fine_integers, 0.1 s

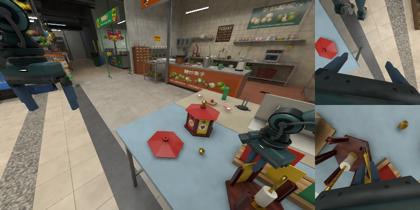R 339 -374 140, 1 1 -100, 99 13 1, 16. L 409 292 373, -1 0 -100, 0 100 0, 110. Base. Camera 121 -5 527, 87 -4 -48, -5 -100 0
33924,-37376,14007,-20705,-23603,-177,1586,40947,29177,37337,11,-31335,-13,11000,0,0,0

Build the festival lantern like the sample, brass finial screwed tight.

34178,-38290,16908,-21216,-23148,-177,1586,40907,29204,37333,12,-31338,-7,11000,-3,-2,-2
